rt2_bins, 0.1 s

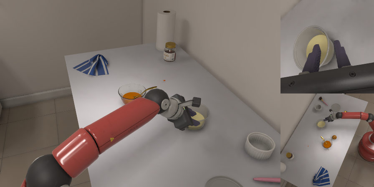R 750 185 830, 75 14 -64, -12 -93 -35, 29. Camera 348 -368 1409, 27 77 -58, 94 -33 0

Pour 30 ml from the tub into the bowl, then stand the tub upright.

0 134 129 122 128 128 128 199
